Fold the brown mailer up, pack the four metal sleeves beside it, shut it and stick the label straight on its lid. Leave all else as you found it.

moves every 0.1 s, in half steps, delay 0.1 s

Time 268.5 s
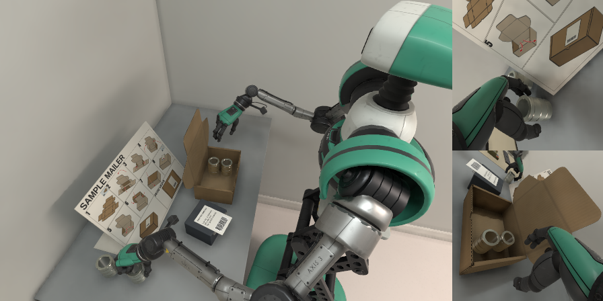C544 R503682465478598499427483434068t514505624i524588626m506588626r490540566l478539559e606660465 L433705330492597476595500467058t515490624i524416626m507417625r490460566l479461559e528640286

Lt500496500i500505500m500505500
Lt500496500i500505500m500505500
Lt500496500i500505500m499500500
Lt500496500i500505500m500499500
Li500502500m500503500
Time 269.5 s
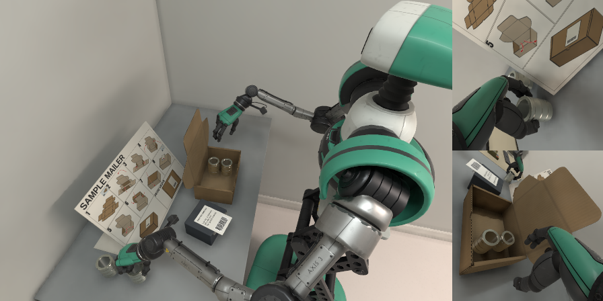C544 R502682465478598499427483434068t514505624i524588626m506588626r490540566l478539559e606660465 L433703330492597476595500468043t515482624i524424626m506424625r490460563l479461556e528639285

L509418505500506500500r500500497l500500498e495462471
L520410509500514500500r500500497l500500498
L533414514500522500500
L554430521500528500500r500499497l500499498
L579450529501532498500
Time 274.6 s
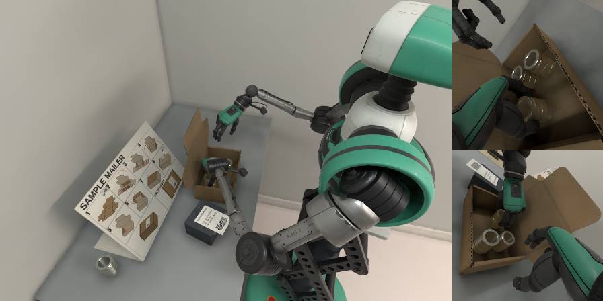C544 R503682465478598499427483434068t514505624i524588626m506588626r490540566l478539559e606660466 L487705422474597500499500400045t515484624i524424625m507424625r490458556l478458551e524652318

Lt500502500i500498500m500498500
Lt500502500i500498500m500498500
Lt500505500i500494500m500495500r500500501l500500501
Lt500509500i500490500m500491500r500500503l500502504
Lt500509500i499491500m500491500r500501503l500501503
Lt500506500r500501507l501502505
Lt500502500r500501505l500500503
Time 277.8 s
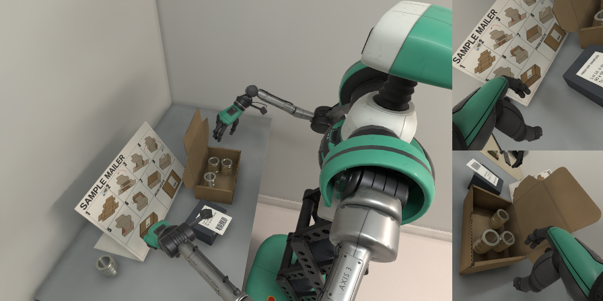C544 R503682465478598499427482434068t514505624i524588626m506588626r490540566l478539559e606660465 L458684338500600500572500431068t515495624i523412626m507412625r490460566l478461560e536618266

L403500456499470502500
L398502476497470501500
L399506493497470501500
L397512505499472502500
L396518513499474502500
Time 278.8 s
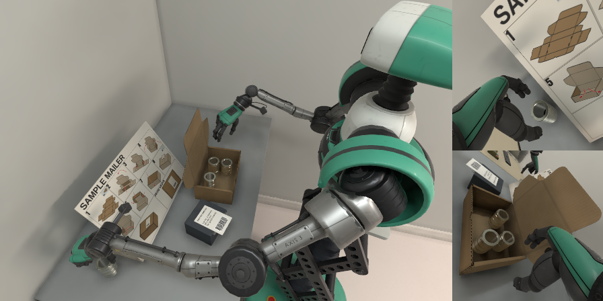C544 R502682465478598499427483434068t514505624i524588626m506588626r490540566l478539559e606660466 L408690334501600501596499473068t515495624i523412626m507412625r490460566l478461560e512632305

hold
hold
hold
L499502504
hold
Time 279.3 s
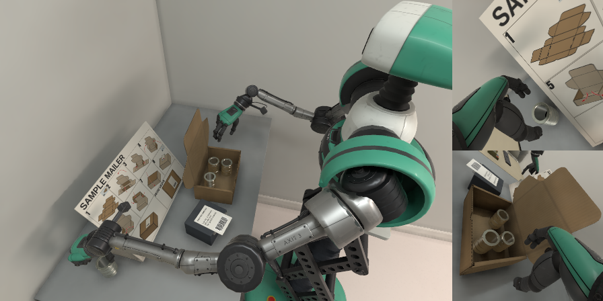C544 R503682465478598499427483434068t514505624i524588626m506588626r490540566l478539559e606660465 L407690334500600500596500473068t515495624i523412626m507412625r490460566l478461560e511632306

L501498503
hold
hold
L500500500
L500508500
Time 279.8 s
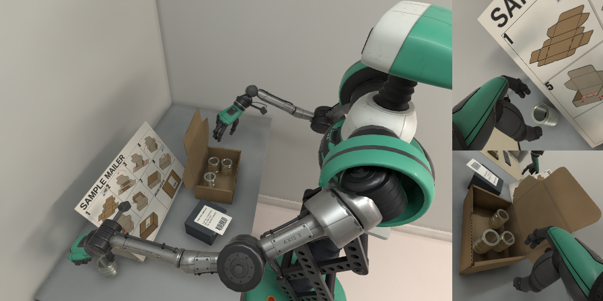C544 R503682465478598499427483434068t514505624i524588626m506588626r490540566l478539559e606660466 L407690334500600500596500473068t515495624i523412626m507412625r490460566l478461560e511632306

L504530501
L506548500
L504552499
L503546499
L500542500
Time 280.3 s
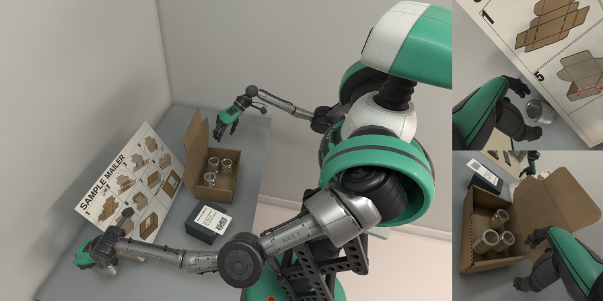C544 R503682465478598499427483434068t514505624i524588626m506588626r490540566l478539559e606660465 L408699334500600500596500473068t515495624i523412626m507412625r490460566l478461560e512634309

L500532500
L500516500
hold
hold
hold
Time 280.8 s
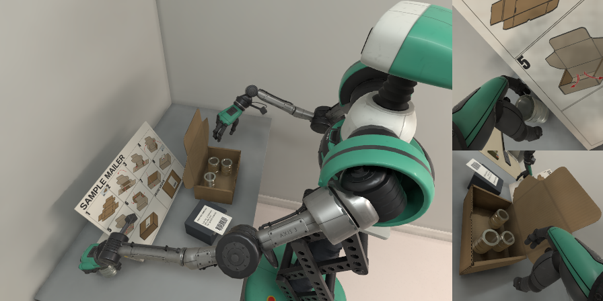C544 R503682465478598499427483434068t514505624i524588626m506588626r490540566l478539559e606660466 L408705334500600500596500473068t515495624i523412626m507412625r490460566l478461560e511635313

hold
hold
L501498498
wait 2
L500500500
hold
Lt500496500i500503500m500505500
Lt500495500i500504500
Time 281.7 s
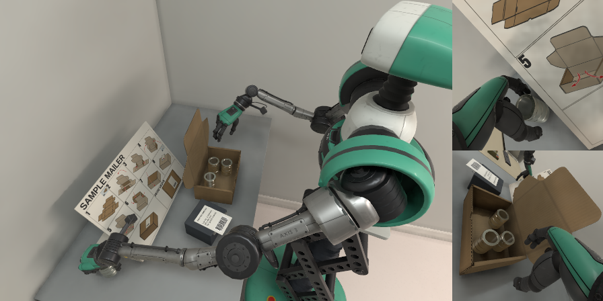C544 R503682465478598499427483434068t514505624i524588626m506588626r490540566l478539559e606660465 L408705334500600500596500473067t515494624i523412626m507413625r490460566l478461560e511635313

Lt500495500m500505500
Lt500496500i500504500m500505500
Lt500496500i500504500m500505500
Lt500496500i500504500m500505500
Lt500496500i500505500m500505500
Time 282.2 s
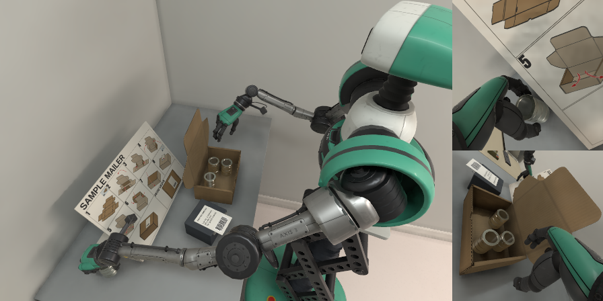C544 R503682465478598499427483434068t514505624i524588626m506588626r490540566l478539559e606660465 L408705334500600500596500473054t515488624i523418626m507420625r490460566l478461560e511635313

Lt500496500i500505500m499500500
Lt500496500i500505500m500499500
Lt500496500i500506500
Lt500498500i500502500m500503500
Lt500489499i499506499m500507499r500500498l500499498
Lt501480496i499510498m500511497r500500497l501500497
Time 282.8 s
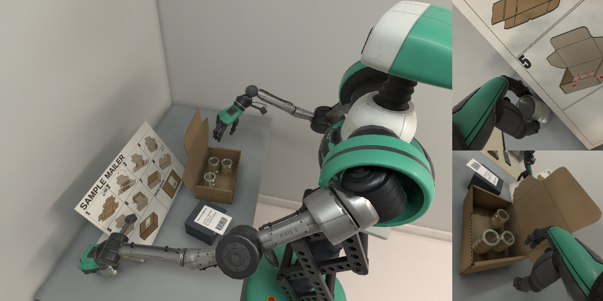C544 R503682465478598499427483434068t514505624i524588626m506588626r490540566l478539559e606660466 L408705334500600500596500473046t515484625i524423626m506422625r490460566l478461560e511635313

Lt502477495i499512498m500511497l501499497
L500490500t502476495i499513498m500512497r500500497l501499497
L500470500i499513497r500500497
L503444499500502500500l500500498
L509418499500508500500t502476494r500500497l500500498e511488444
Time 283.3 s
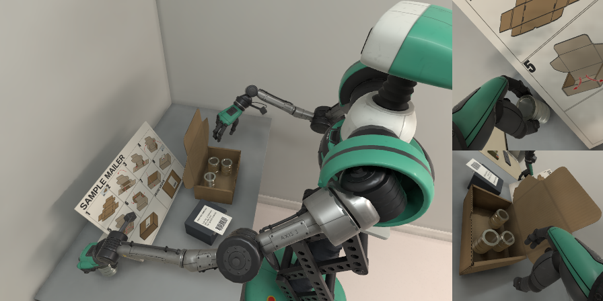C544 R502682465478598499427483434068t514505624i524588626m506588626r490540566l478539559e606660466 L408702334500600500596500473043t515482625i524425625m507424625r490460561l479460555e511635311

L520408496500514500500e514484435
L536416493500520500500i498512498m499511497r500499497l500499498e521486431
L554430491503522499500
L577454484503520499500
L596472480501516498500i499513498r499499498l500499498
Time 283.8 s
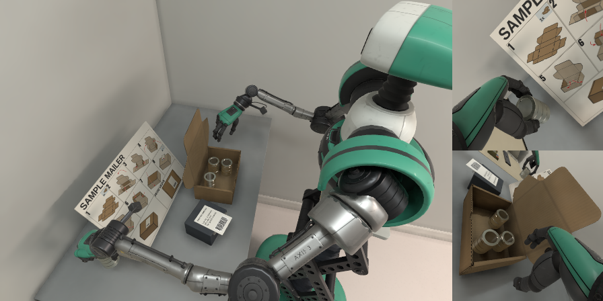C544 R502682465478598499427482434068t514505624i524588626m506588626r490540566l478539559e606660466 L417681332499600500591501459043t516482624i524424625m506424625r490459558l479459552e517632294

L606482481501516498500
L609488491501518498500
L607494509501522498500
L602498529501528496500
L594498547501532496500
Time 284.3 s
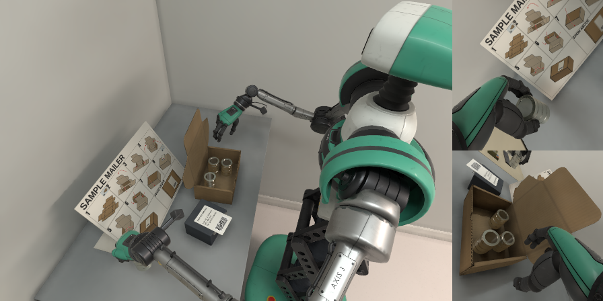C544 R503682465478598499427482434068t514505624i524588626m506588626r490540566l478539559e606660466 L445678330499600499582501443043t516482624i524425626m506424625r490458556l478458551e533622270

L586498559501532496500
L575498570503530499500
L570498579503528499500
L568498587501528498500
L564498592501528498500
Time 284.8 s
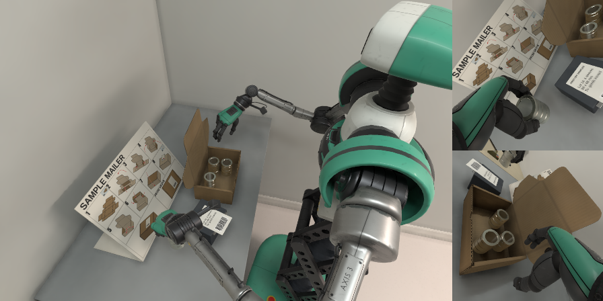C544 R503682465478598499427483434068t514505624i524588626m506588626r490540566l478539559e606660466 L467678348500600500564500423043t516482624i524425626m506424625r490458556l478458551e536616265

L559498594503528499500
L554498595503528499500
L549498597500530500500
L544498600500530500500
L540498600500532500500
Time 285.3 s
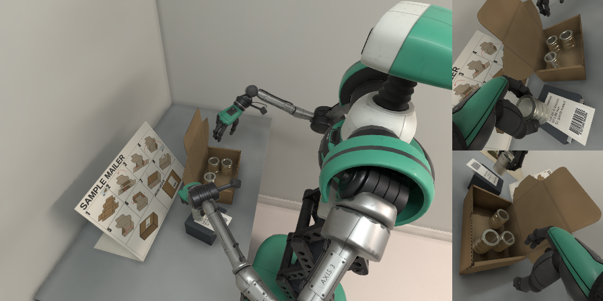C544 R503682465478598499427483434068t514505624i524588626m506588626r490540566l478539559e606660466 L482678373500600500541500409043t516482624i524425626m506424625r490458556l478458551e532632276

L538498600502532501500
L539498602502532501500
L540498600500530500500
L540500600501528498500
L540504598503526499500
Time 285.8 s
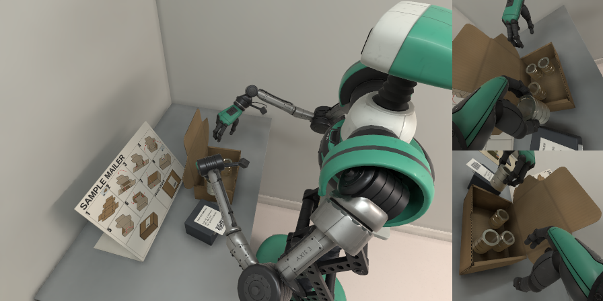C544 R503682465478598499427483434068t514505624i524588626m506588626r490540566l478539559e606660466 L492678400500600499513499401043t516482624i524425626m506424625r490458556l478458551e524644297

L537508589502522501500
L531522570502516501500
L519548544
L512570521
L504572506
